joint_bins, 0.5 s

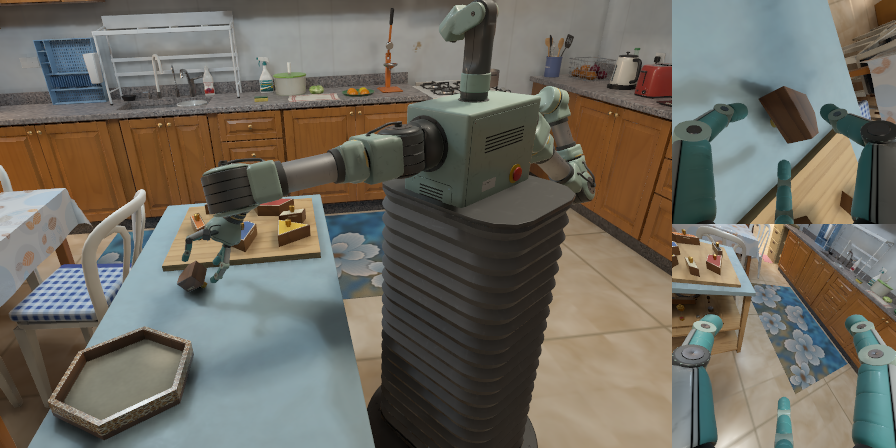R joints -21 40 80 142 -113 106 -124, 287 -417 293, 86 31 -40, 30 -95 -9, 142, tips 0 -82 147, 71 41 147, -71 41 147. L joints 83 79 -106 116 -164 97 79, 413 550 73, 23 50 -83, 40 73 55, 92, tips 0 54 146, 47 -27 147, -47 -27 146. Torso joints 384. Base. Camera -600 888 665, 72 -55 -43, -62 -78 -4

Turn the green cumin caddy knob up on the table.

128 128 128 128 128 128 128 255 128 128 128 128 128 128 128 128 128 125 127 128 124 129 123 130 165 128 128 128 128 128 128 128 128 128 128 128 128 128
